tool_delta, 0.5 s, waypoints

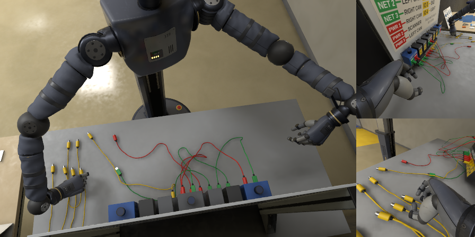R -455 1076 181, -17 91 39, 92 0 39, 12, tips 17 28 106, 17 67 108, 6 44 74, -10 40 66, -21 39 60. L 443 812 301, -41 88 23, 49 0 87, 16, tips 15 -25 125, 15 -69 125, 6 -43 74, -10 -40 66, -21 -39 60. Base. Camera 1108, 1 91 41, 100 -1 0

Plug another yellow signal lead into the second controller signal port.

R494510531500500501501t500500500i500500500m500500499l500500500 L500500500500500500501t500500500i500500500m500500499r500500500l500500500 B500500500
